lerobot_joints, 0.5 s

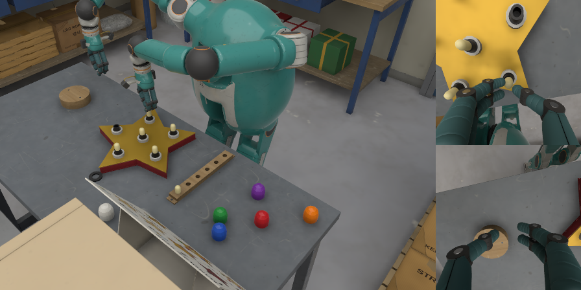R joints 59 112 -55 123 106 -76 -53, 319 -428 143, 0 1 -100, 15 99 1, 30, tips 0 -24 145, 12 23 146, -12 23 147. L joints 111 11 -84 89 -80 79 -6, 320 -149 102, 0 1 -100, -25 -97 -1, 11, tips 0 15 144, 12 -13 146, -12 -13 146. Torso joints 480. Base. Camera 1048 808 948, -57 -49 -66, -66 75 1
{"right_j1.pos": 58.7, "right_j2.pos": 112.2, "right_j3.pos": -54.5, "right_j4.pos": 122.6, "right_j5.pos": 105.5, "right_j6.pos": -75.8, "right_j7.pos": -52.7, "right_grip.pos": 24, "right_thumb_x.pos": 0.0, "right_thumb_y.pos": -24.0, "right_thumb_z.pos": 145.5, "right_index_x.pos": 11.5, "right_index_y.pos": 22.8, "right_index_z.pos": 146.4, "right_middle_x.pos": -11.5, "right_middle_y.pos": 23.4, "right_middle_z.pos": 146.6, "left_j1.pos": 110.7, "left_j2.pos": 11.4, "left_j3.pos": -83.9, "left_j4.pos": 89.4, "left_j5.pos": -80.3, "left_j6.pos": 78.7, "left_j7.pos": -5.7, "left_grip.pos": 9, "left_thumb_x.pos": 0.0, "left_thumb_y.pos": 14.9, "left_thumb_z.pos": 143.6, "left_index_x.pos": 11.5, "left_index_y.pos": -13.0, "left_index_z.pos": 145.8, "left_middle_x.pos": -11.5, "left_middle_y.pos": -13.5, "left_middle_z.pos": 146.1, "t1.pos": 479.7, "forward.pos": 0.0, "left.pos": 0.0, "turn_left.pos": 0.0}

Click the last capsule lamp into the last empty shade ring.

{"right_j1.pos": 58.6, "right_j2.pos": 112.1, "right_j3.pos": -54.6, "right_j4.pos": 122.6, "right_j5.pos": 105.5, "right_j6.pos": -75.7, "right_j7.pos": -52.7, "right_grip.pos": 24, "right_thumb_x.pos": 0.0, "right_thumb_y.pos": -23.7, "right_thumb_z.pos": 145.3, "right_index_x.pos": 11.5, "right_index_y.pos": 23.6, "right_index_z.pos": 146.5, "right_middle_x.pos": -11.5, "right_middle_y.pos": 23.3, "right_middle_z.pos": 146.7, "left_j1.pos": 108.0, "left_j2.pos": 29.5, "left_j3.pos": -82.8, "left_j4.pos": 99.2, "left_j5.pos": -79.1, "left_j6.pos": 81.3, "left_j7.pos": -14.0, "left_grip.pos": 21, "left_thumb_x.pos": 0.0, "left_thumb_y.pos": 22.4, "left_thumb_z.pos": 144.9, "left_index_x.pos": 11.5, "left_index_y.pos": -21.1, "left_index_z.pos": 146.0, "left_middle_x.pos": -11.5, "left_middle_y.pos": -21.6, "left_middle_z.pos": 146.2, "t1.pos": 479.9, "forward.pos": -0.1, "left.pos": 0.0, "turn_left.pos": 0.0}
